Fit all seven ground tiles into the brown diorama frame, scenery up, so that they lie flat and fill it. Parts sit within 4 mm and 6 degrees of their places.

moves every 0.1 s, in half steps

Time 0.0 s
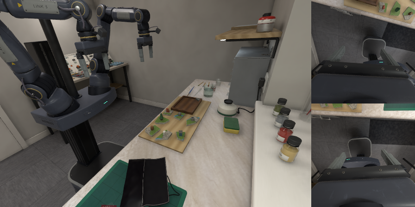C528 R433536401500600500457500410110e357468384 L485540474500600500457500410110e422469519

R498498500 L498498500
B505499500
B517495500
B532491500
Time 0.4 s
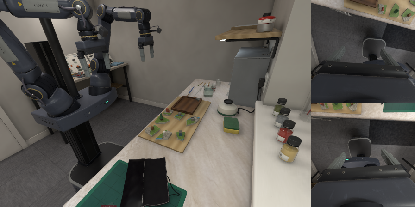C528 R436536398500600500457500410110e360468382 L488539471500600500457500410110e424469516

B544487500
B548486500
B545487501
B532491501
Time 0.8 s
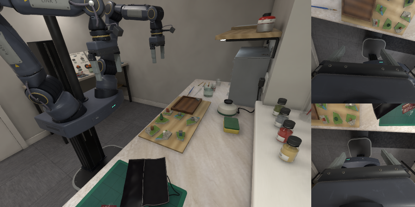C528 R453536384499600500457500410110e375468369 L504540457499600500457500410110e439469503

B517495500
hold
hold
hold
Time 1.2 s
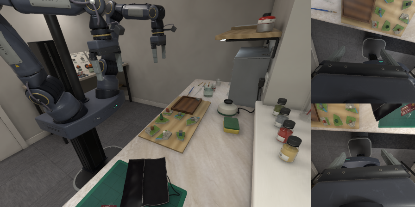C528 R453536383500600500457500410110e377468366 L505539456500600500457500410110e441469501

hold
hold
hold
hold
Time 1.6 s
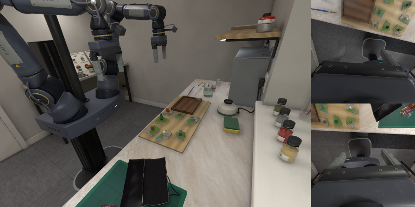C528 R454536383500600500457500410110e378468366 L505540455500600500457500410110e442469500

R494498494 L500500494
R487500485 L503504484
R469500464 L507510461500504500500
R452498443 L512516439500506500500
